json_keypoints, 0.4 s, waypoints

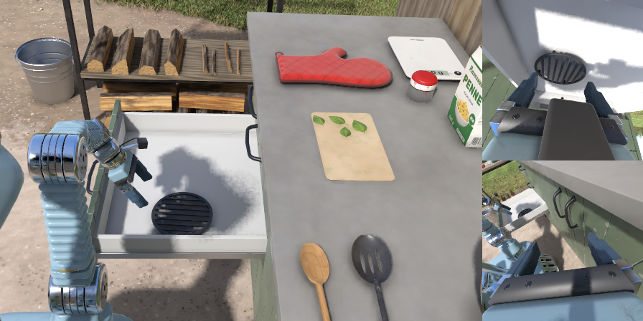R 383 -301 370, 34 81 -47, 90 -42 -7, 94. L 172 538 112, 52 -1 -86, 2 100 0, 94. Camera 347 -483 1138, 7 74 -66, 100 -4 6
{"right": {"points": [342.0, -398.8, 426.4, 331.7, -277.2, 373.8, 434.7, -325.5, 365.8]}, "left": {"points": [110.0, 538.9, 214.5, 172.8, 594.8, 111.6, 171.0, 480.8, 111.8]}}

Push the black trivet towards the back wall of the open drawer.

{"right": {"points": [341.9, -399.7, 426.4, 331.7, -278.1, 373.8, 434.6, -326.4, 365.8]}, "left": {"points": [108.8, 537.8, 185.6, 171.6, 593.6, 82.7, 169.9, 479.6, 82.9]}}
